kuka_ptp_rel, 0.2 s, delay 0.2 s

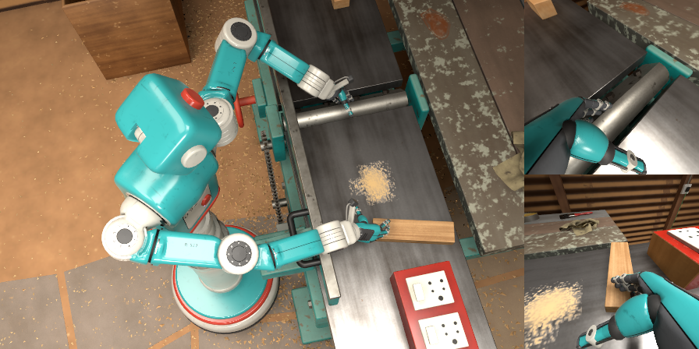R joints 76 -21 -87 31 -97 30 -121, 401 221 50, -26 72 -64, 97 16 -20, 63, tips 10 -8 81, 14 69 82, 3 70 83, -6 71 80, -19 69 67. L joints 98 121 -118 111 50 -46 150, 207 456 28, 74 -7 -67, 41 -74 53, 63, tips 10 8 81, 14 -69 82, 3 -75 81, -7 -76 78, -19 -69 68. Torso joints 326. Camera 498 -204 1265, -28 28 -92, 82 56 -8

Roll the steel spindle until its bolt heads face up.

R: PTP_REL {A1 0.01, A2 -0.08, A3 -0.03, A4 -0.05, A5 -0.04, A6 0.01, A7 0.06}
R: SET_ring({ring_x -1.0, ring_y -0.2, ring_z -0.2})
L: PTP_REL {A1 0.50, A2 -0.99, A3 -0.82, A4 0.32, A5 -1.06, A6 -0.52, A7 1.75}
L: SET_middle({middle_x -0.1, middle_y 1.0, middle_z 0.1})
L: SET_ring({ring_x 0.2, ring_y 2.2, ring_z 0.6})
